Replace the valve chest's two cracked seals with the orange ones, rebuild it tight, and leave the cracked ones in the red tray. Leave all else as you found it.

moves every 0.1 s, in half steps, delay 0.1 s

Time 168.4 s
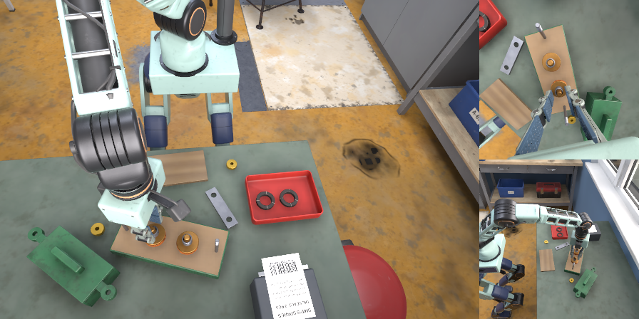C556 R471641303500600500481500402030e447549385

R555484533500536500500
R577512546500550500500e535476520
R589536554501558498500
R591546555501560498500
R585546550500556500500
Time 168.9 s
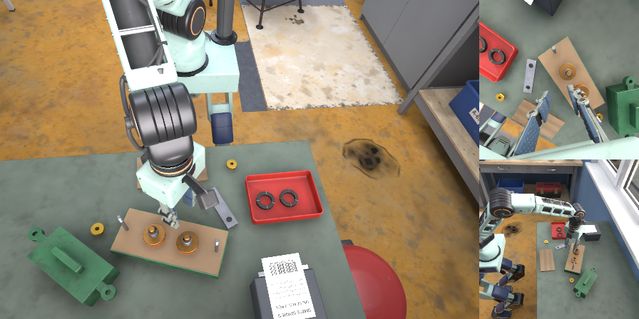C556 R487641313500600500446500416042e455543390

R574544545500550500500
R556536535501538498500
R534524522501524498500
R519514512501512498500
R509506505500506500500
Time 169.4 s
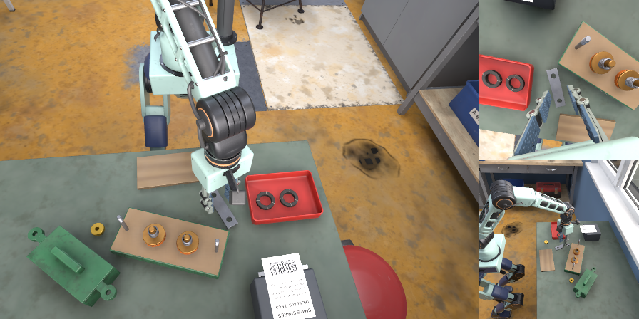C556 R504651323500600500417500444042e465541391

R502502501500502500500
hold
hold
hold
R501508498
R499518497
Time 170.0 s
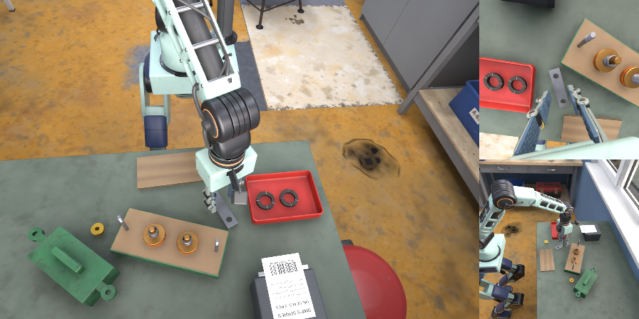C556 R505652324500600500416500446042e465541391

R499528497
R500530500
R502524501
R500516500
R500508500
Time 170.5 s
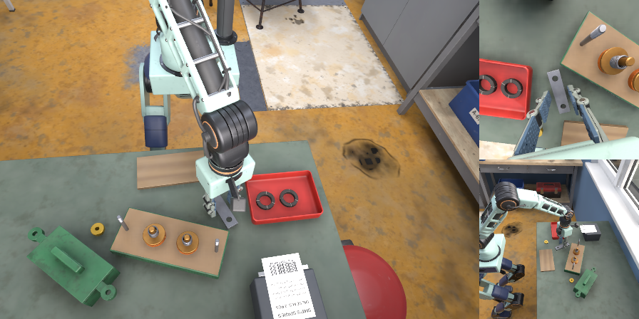C556 R505658324500600500416500446042e466543388

hold
R500500500
R498500499500500500460
R498500499500500500460
R500500500500500500460
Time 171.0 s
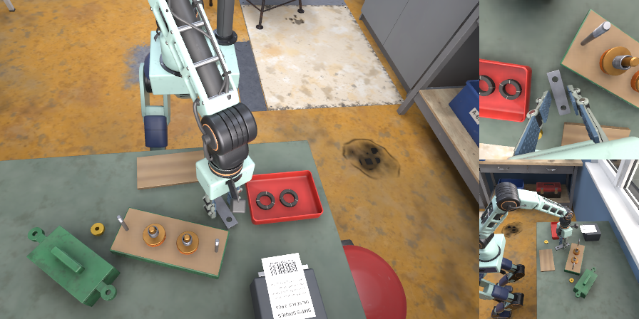C556 R505659324500600500416500446038e466544387

hold
hold
hold
hold
hold
R500484500
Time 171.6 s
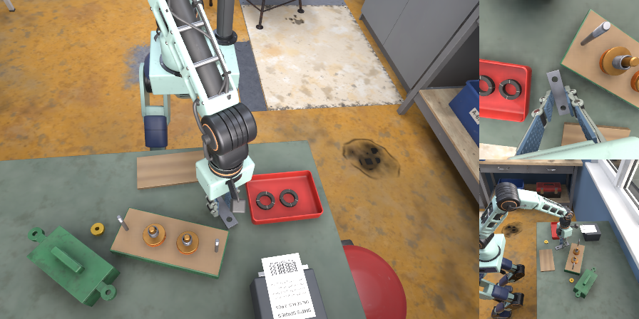C556 R505659324500600500416500446027e466544387

R496464498500498500500
R485436486500486500500
R468420470500472500500e475492514
R445424454500454500500
R429440441500440500500
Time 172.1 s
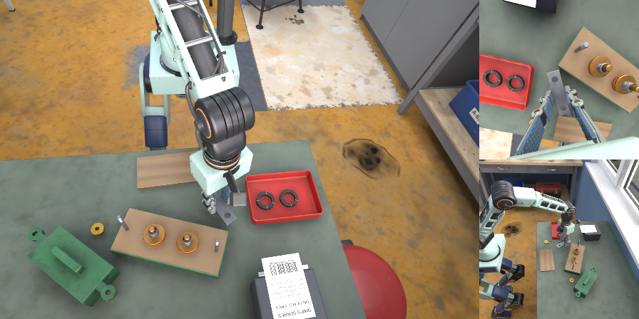C556 R502647321500600500422500437027e463541391

R425452435502434501500
R428460434500434500500
R436480445500444500500
R449498458499456502500
R474514476497474501500
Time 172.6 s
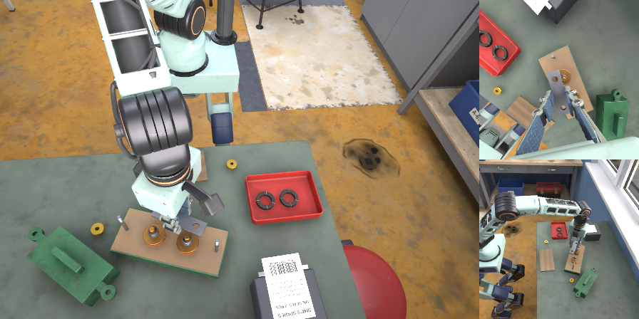C556 R483635304501600501469501405027e453548384

R491520491497490501500
R498514499
R500506500
hold
hold
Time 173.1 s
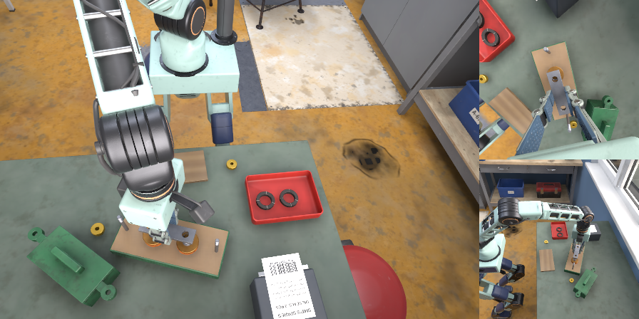C556 R480639301500600500480500402027e451550382

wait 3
R501508498
R503518499
R502522501
R500518500
R500510500
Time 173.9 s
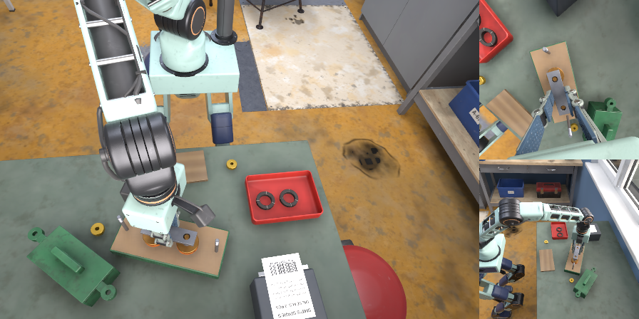C556 R480642301500600500480500402027e451551381

hold
hold
R500500500500498500515
hold
hold
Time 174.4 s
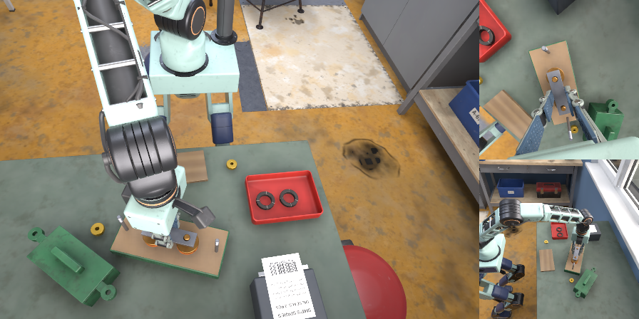C556 R480644301500600500481500402031e451552381

hold
R500498500
R500486500
R498474499500502500494
R484462496500504500500
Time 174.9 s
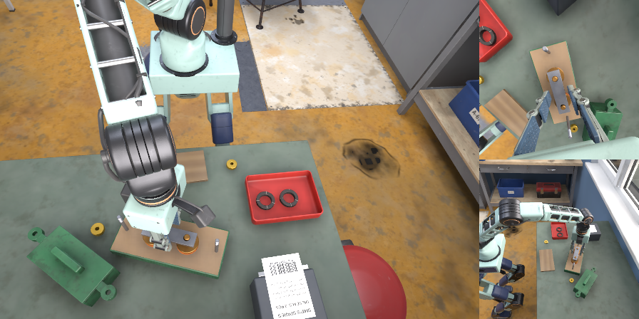C556 R480642301500600500481500402042e451551381

R463460490500508500500
R436474481500514500500e477510497
R415494472500520500500
R404506469500522500500
R403506470500522500500
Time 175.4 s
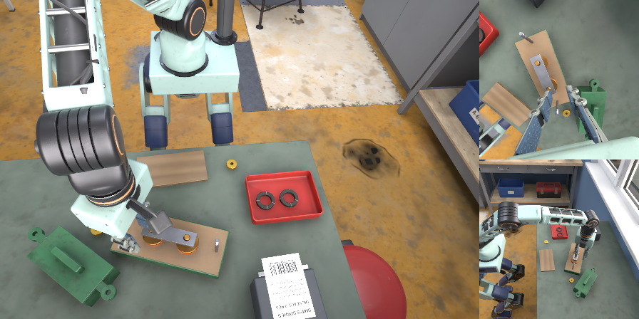C556 R465635296500600500469500405036e447552382

R403506470500522500500
R405506470500522500500
R417506473500520500500
R434506480499516502500
R455504486499510502500
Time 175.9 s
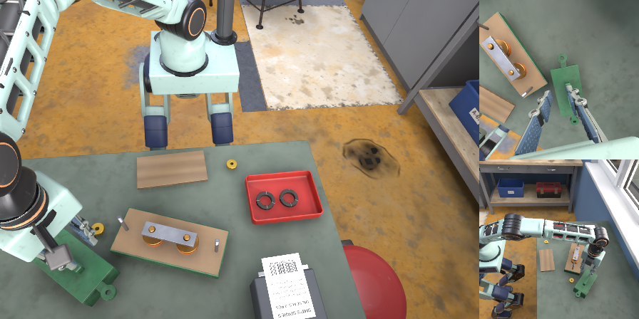C556 R441637288501600500451501413036e440561376

R475504492499506502500
R488502496
hold
R498500499
hold
hold
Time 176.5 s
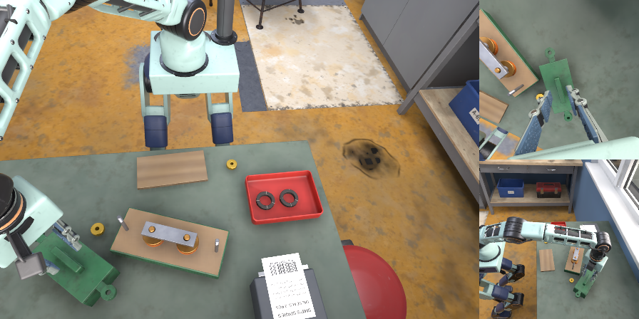C556 R436637287500600500448500415036e439564374

hold
R500508500
R497520501
R497528501
R498530499
R500524500
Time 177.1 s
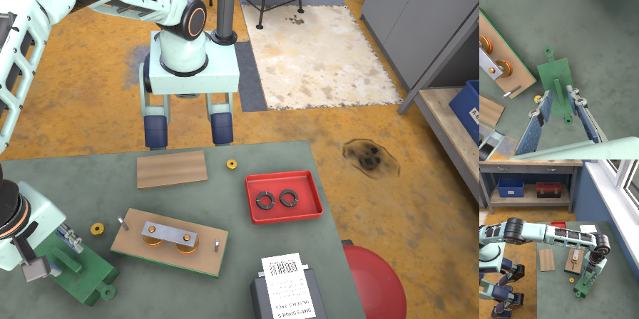C556 R435642287500600500448500415036e438564374

R498516499
R500508500
R500504500
hold
R500500500500500500464
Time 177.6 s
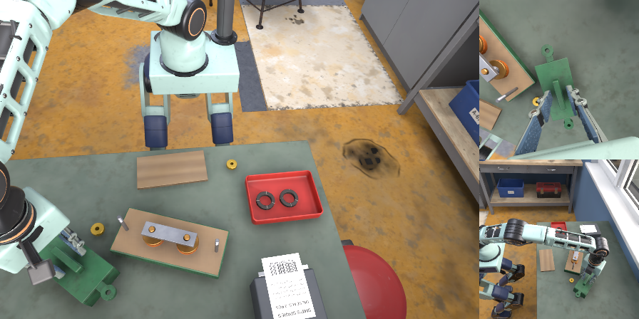C556 R435645287500600500448500415036e438565374

hold
hold
hold
hold
hold
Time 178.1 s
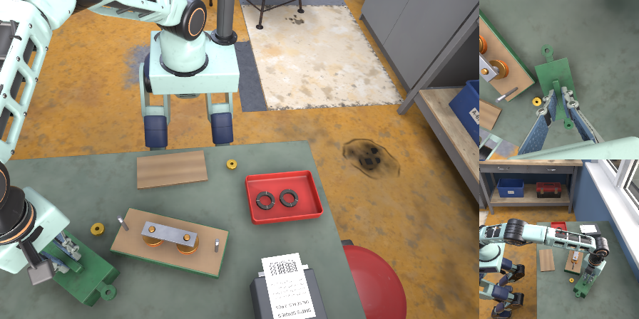C556 R435645287500600500448500415014e438565374

hold
hold
R502486501
R505468503
R520438508500496500500
R538414513500492500500e515472514
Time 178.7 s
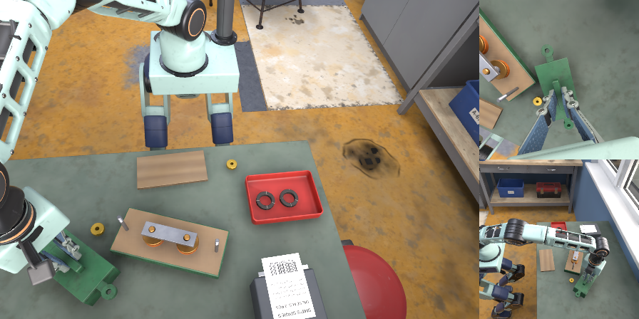C556 R436644287500600501448500415013e438565374

R556402518500488500500
R566408520498484499500
R576418523498482499500
R580432528500482500500
R588452529500480500500
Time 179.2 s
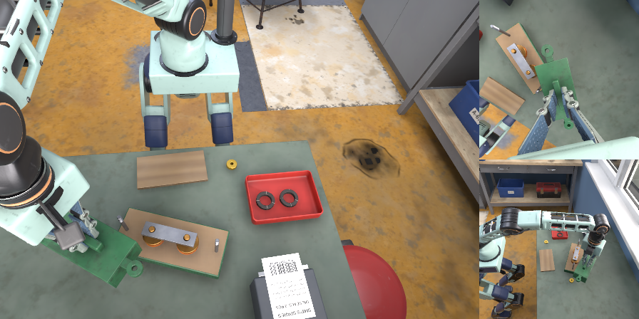C556 R450623291500600500458500409013e444555379

R594472532500480500500
R590486530500480500500
R583492527500482500500
R563502521500486500500
R542514515501490498500
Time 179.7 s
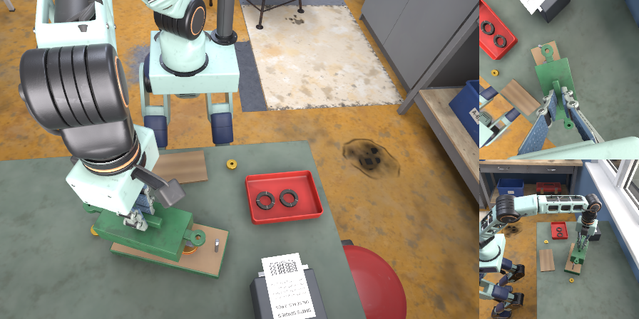C556 R474617299499600500476500403013e452548384

R522530509e492504498
R509540505500498500500e489508495
R501532503
R502518501
R500504500
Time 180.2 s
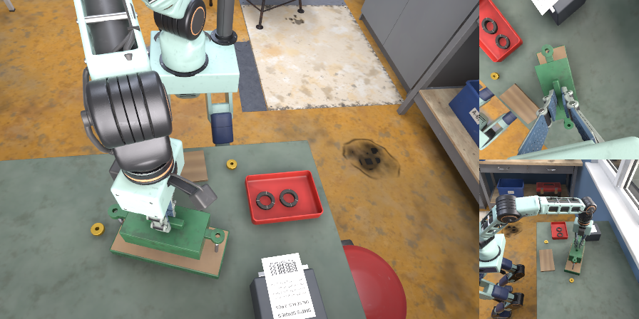C556 R480627301499600500480500402013e452548384

R499496502
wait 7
R501490503
hold
hold
hold
R499498502
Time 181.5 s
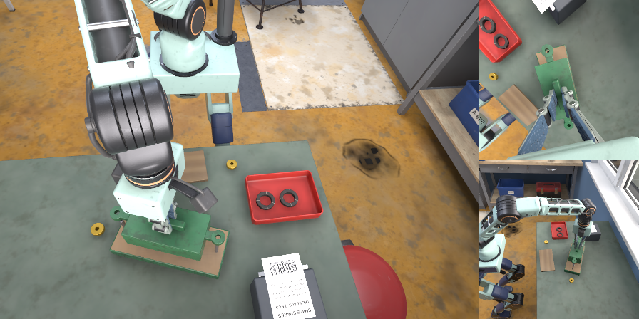C556 R480629301500600500480500402013e452549384

R497506501
R497514501
R500516500
R501516503
R499516502
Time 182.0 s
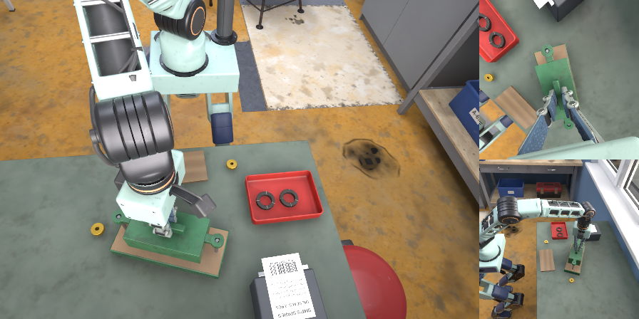C556 R480634301500600500480500402013e451549383

R499512502
R499508502
R502500501
hold
hold
R499502502500500500522
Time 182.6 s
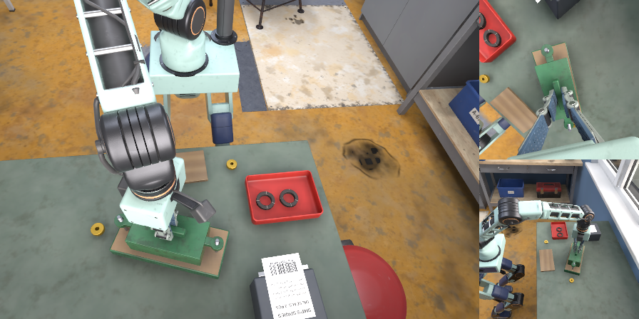C556 R480638301500600500480500402013e451550382

hold
hold
R500502500
hold
hold
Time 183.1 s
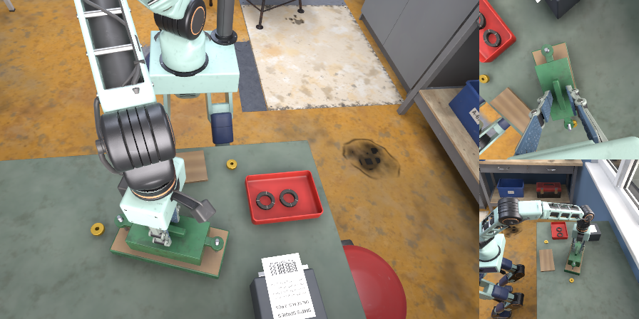C556 R480638301500600500480500402035e451550382

R499492502
R499476502
R490462502500496500506
R473458504500488500500
R444470509500476500500
R415490513500462500500
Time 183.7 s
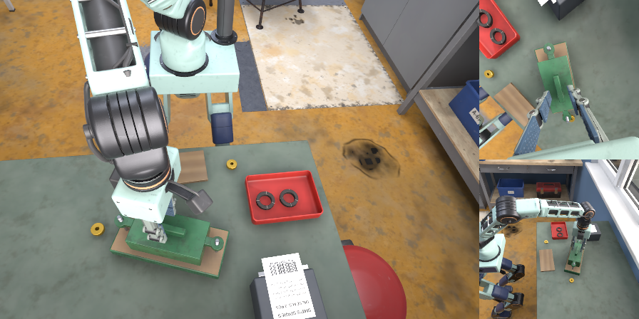C556 R478631302500600500484500401042e450549384

R398508515500454500500
R393518517500454500500
R401532517500456500500e443512520
R417554514500462500500
R433570508500470500500
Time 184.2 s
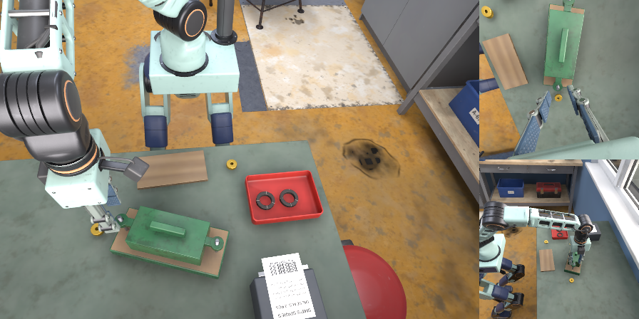C556 R452633306500600500523500403042e437548391

R452574507500478500500
R469560504501486503500
R480540503499492502500
R492520503
R495508502500498500500
